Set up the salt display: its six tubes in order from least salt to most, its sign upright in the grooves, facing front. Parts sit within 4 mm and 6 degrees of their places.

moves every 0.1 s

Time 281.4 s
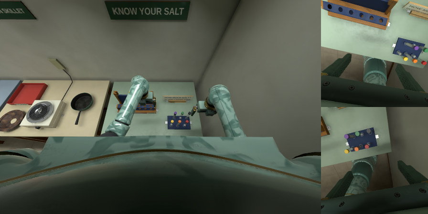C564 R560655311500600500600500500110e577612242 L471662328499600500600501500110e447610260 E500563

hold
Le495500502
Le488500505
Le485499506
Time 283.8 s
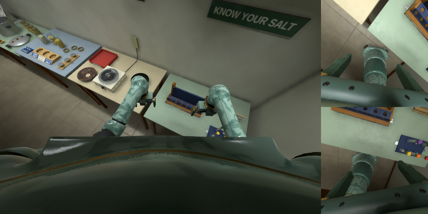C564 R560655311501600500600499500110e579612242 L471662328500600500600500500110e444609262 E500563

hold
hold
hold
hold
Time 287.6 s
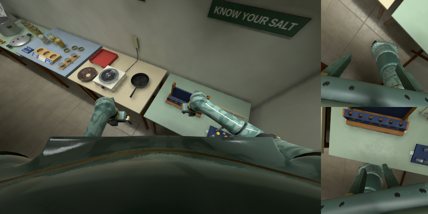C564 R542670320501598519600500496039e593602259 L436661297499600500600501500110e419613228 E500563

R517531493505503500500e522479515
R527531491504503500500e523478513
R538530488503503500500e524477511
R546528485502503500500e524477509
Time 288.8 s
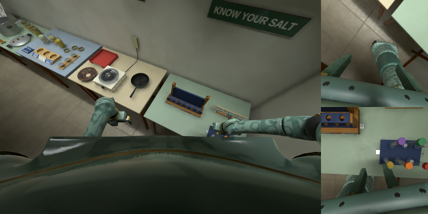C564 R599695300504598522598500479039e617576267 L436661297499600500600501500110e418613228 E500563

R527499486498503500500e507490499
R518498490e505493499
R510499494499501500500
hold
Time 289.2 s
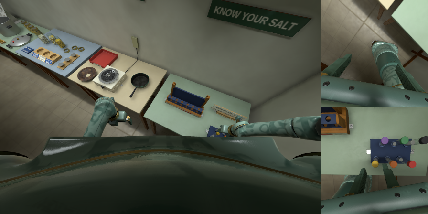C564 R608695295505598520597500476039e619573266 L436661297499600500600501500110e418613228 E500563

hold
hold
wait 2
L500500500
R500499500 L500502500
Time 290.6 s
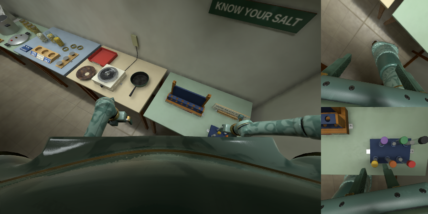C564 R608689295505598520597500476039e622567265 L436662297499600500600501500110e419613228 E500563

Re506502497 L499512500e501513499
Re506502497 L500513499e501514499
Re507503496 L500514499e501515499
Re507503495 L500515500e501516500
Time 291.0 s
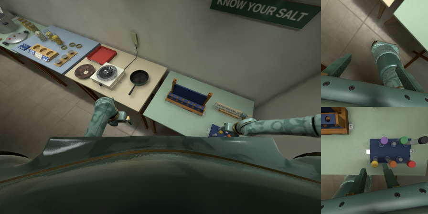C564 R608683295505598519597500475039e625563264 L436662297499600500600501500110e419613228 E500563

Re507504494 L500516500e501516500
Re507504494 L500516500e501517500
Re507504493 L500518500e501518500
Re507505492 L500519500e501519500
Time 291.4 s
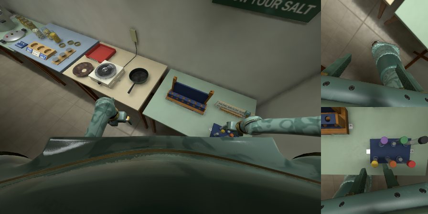C564 R608675295505598520597500475039e628557261 L436662297499600500600501500110e420613227 E500563

R500499500e507506491 L500519500e501520500
Re507506490 L500519500e501521499
Re507508488 L500520500e501521499
Re506508487 L500521500e500520499
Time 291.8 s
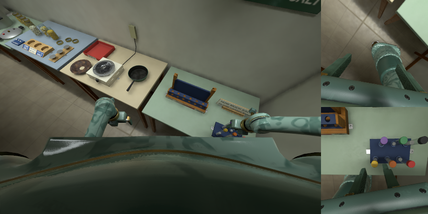C564 R608666294505598520597500475039e631551256 L436662297499600500600501500110e420613227 E500563

Re505509487 L500522499e500520499
Re505510487 L499522499e500520499
R500500500e505511486 L499522500e500520500
Re504511485 L500522500e500520500
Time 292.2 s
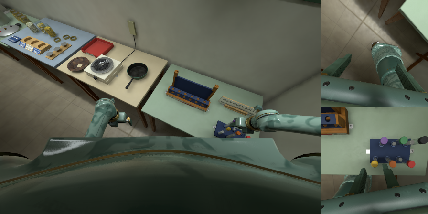C564 R608657294505598520597500475039e634546250 L436663296499600500600501500110e420613227 E500563

Re504512484 L500522500e500520500
Re503513484 L500520500e501520500
Re503514484 L500520500e501520500
Re502514484 L500519500e501520500
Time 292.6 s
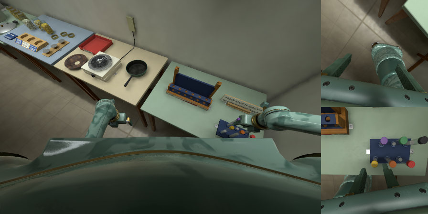C564 R608649293505598520597500475039e635543242 L436663296499600500600501500110e420613226 E500563

Re502515484 L500519500e501520499
Re501516485 L500519500e501520499
Re501516485 L500519499e501520500
Re500517485 L500520499e501520500
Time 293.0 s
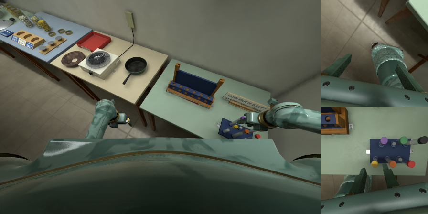C564 R608640293505598520597500475039e636541234 L436663295499600500600501500110e421613225 E500563

Re500517486 L500520500e501520500
Re499517487 L500520500e501520500
Re499518487 L500520500e501520500
Re499518488 L500520500e501520500
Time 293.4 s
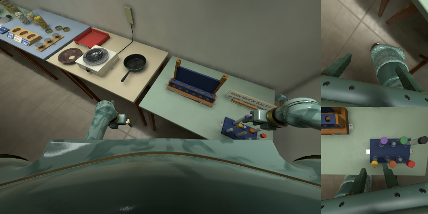C564 R608631291505598520597500475039e635540226 L436663294499600500600501500110e421613224 E500563

Re499518489 L500519500e501520500
Re498518490 L500519500e500520500
Re498518490 L499520500e501520500
Re498518491 L499519499e501520499
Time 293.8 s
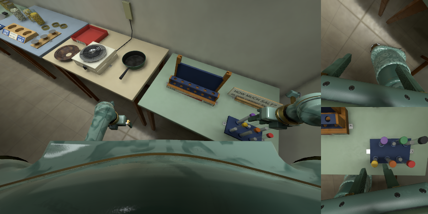C564 R608622290505598520597500475039e635539220 L436663292499600500600501500110e422613222 E500563

Re498518492 L500519499e501520499
Re498519493 L500518500e502520500
Re498518493 L500517500e502520500
R500501500e498518494 L500516500e502520500
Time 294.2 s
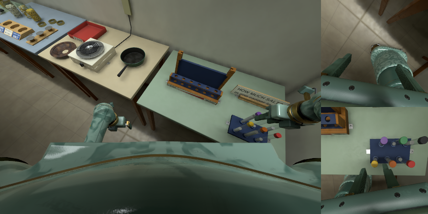C564 R608613288505598520597500475039e633538214 L436662290499600500600501500110e422613220 E500563

Re498518495 L500515500e502519500
Re498515496 L500515500e502516500
Re498512497 L500514500e502514500
Re499511498 L500513500e501513500
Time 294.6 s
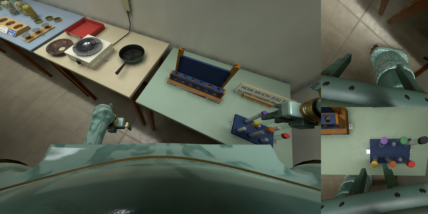C564 R608606286505598520597500475039e632537210 L436661288499600500600501500110e423613218 E500563

Re499510499 L500511500e501511500
Re499509499 L500510500e501510500
Re499508499 L500509500e501509500
Re499507500 L500508500e502508500
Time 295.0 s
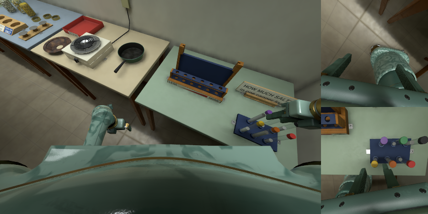C564 R608601284505598520597500475039e632536207 L436661287499600500600501500110e424613217 E500563

R500501500 L500507500e502507499
L500506499e501506499
L500504500e501504499
L500503500e502503500
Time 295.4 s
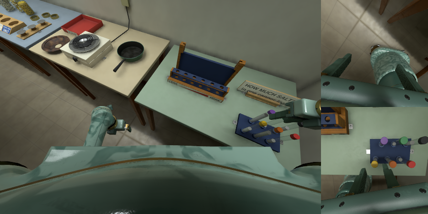C564 R608598284505598520597500475039e631536206 L436661286499600500600501500110e424613216 E500563

L500502500e502502500
hold
hold
E497498
E479485
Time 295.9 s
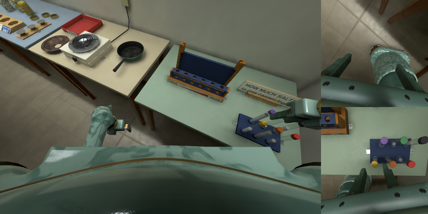C563 R608598284505598520597500475039e631536206 L436661286499600500600501500110e425613215 E500563

E449464
E416441
E393426
E388422
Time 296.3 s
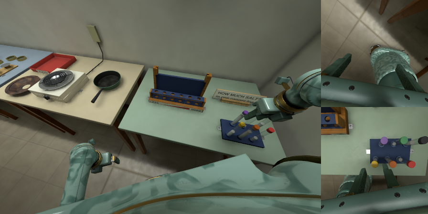C552 R588602311499598520600500505039e633540244 L423665263499600500596501530110e433617192 E483551

E402432
E434453
hold
hold
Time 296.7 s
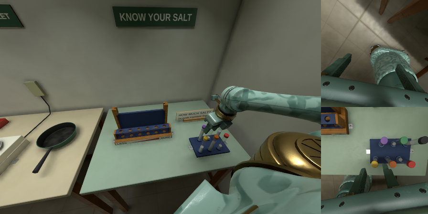C538 R555608335492598519593500538039e620545287 L416671234500600499580501560110e449622171 E463537

hold
hold
hold
hold
R499505500
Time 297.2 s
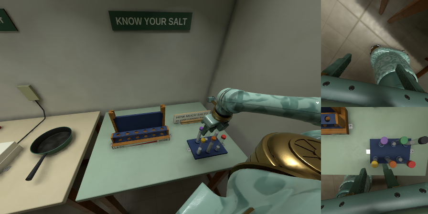C537 R553608336492598519592500539039e619546289 L416671233500600499579501561110e450623170 E462537

R499512500
R498523501500499500500
R498531502
R498532501e497505510
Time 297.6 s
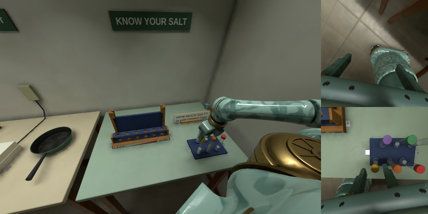C537 R552619337492598518592500540039e618546292 L416671233500600499579501561110e450623170 E462537

R499529500e497505509
R500521499e497502507
R500512499e497502505
R500505499
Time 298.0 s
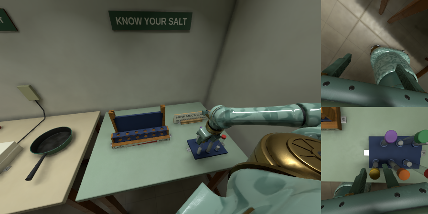C537 R552627336492598519592500540039e616547295 L416671233500600499579501561110e450623170 E462537

hold
hold
R500500500500500500478
hold
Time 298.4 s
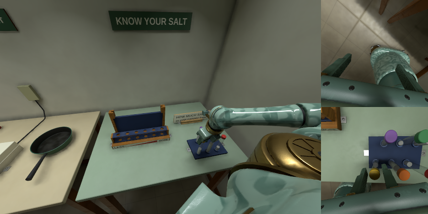C537 R552628337492598519592500540022e616548295 L416671233500600499579501561110e450623170 E462537

hold
hold
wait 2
R500494500
R500487500
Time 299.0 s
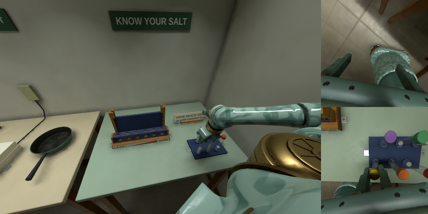C537 R552626337492598519592500540022e617547295 L416671233500600499579501561110e450623170 E462537

R498478500
R493471501
R481470505
R469474509
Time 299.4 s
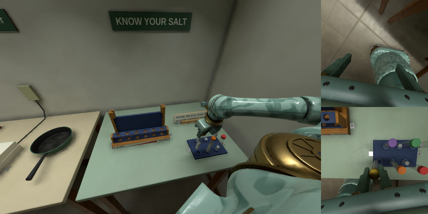C537 R546614338492598519592500540022e616546296 L415671233499600499579501561110e449623171 E462537

R459482513
R453490514
R451494514
R451494514
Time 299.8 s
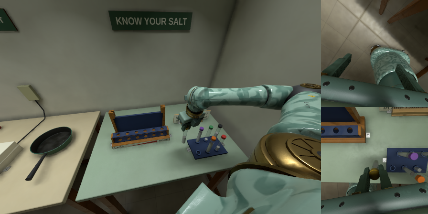C537 R526610344492598518592500540022e603548316 L416671233499600499579501561110e450623170 E462537

R451493514
R451493514e455498535
R451493513
R451493514
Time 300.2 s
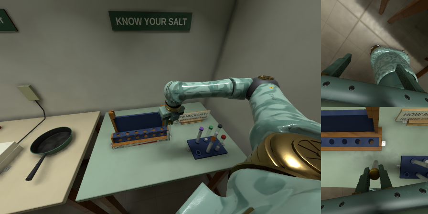C537 R504607350492598518592500540022e583548332 L416671233499600499579501561110e450623170 E462537

R451494514
R451493514
R452493513
R452494514
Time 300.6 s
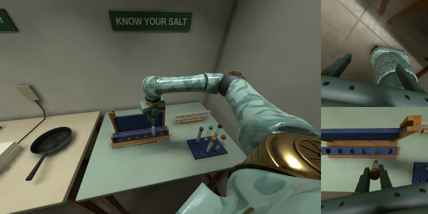C537 R483604356492598518592500540022e561547340 L416671233499600499579501561110e450623170 E462537

R452495514
R453497513
R458499510
R466502507
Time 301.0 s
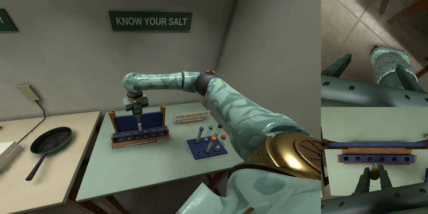C537 R463603361492598518592500540022e541547342 L416671233500600499579501561110e450623170 E462537

R477503505500500500500
R488503503
R496501501
R500500501
hold
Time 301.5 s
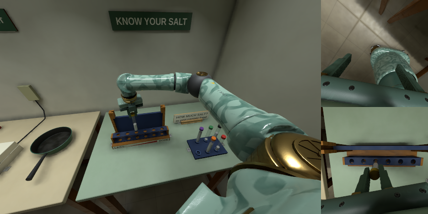C537 R458604362492598518592500540022e533548341 L416671233500600499579501561110e449623170 E462537

hold
R500503499500500501500
R500507498
R500510498
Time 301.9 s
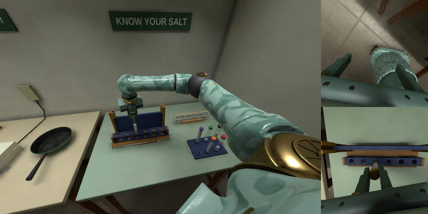C537 R458606362492598518592501540022e534549341 L416671233500600499579501561110e449623170 E462537

R500511499500500501500
R500511499
R501511499
R501515500
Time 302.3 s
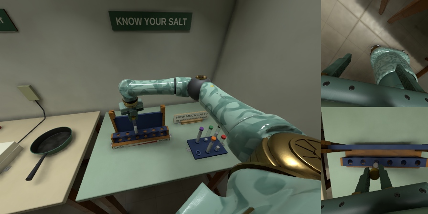C537 R458611361491598518592501540022e534552341 L416671233500600499579501561110e449623170 E462537

R500521500
R499522500
R500521500
R501516499
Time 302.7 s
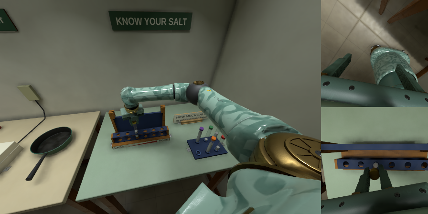C537 R458620362491598518592501540022e533557341 L416671233500600499579501561110e450623170 E462537

R500510499
hold
hold
hold
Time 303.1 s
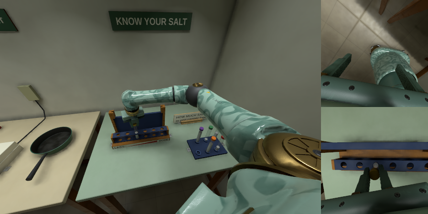C537 R458623362491598518592501540022e533558340 L416671233500600499579501561110e450623170 E462537

R500500500500500500512
hold
hold
hold
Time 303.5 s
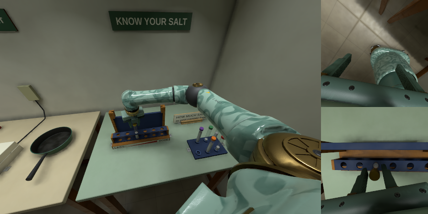C537 R458623362491598518592501540034e533558340 L416671233500600499579501561110e450623170 E462537

R501496500
R501491500
R501482500
R503472499
